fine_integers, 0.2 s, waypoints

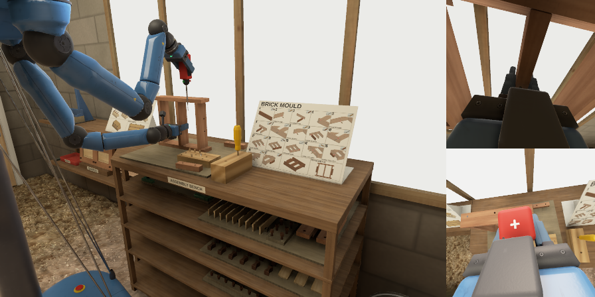R 657 -7 414, 69 20 -70, 27 -96 -1, 46. L 713 132 124, 97 25 0, -25 97 0, 22. Base. Camera -122 -1107 455, 63 71 -30, 74 -67 -3
65652,-719,41394,-27700,-3831,-11623,4613,71348,13200,12385,-1957,15612,1983,2209,0,0,0

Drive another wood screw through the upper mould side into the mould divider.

67263,2760,45650,-27656,-3841,-11682,3651,71406,13253,12364,-1985,15613,2047,0,-4,-4,-1
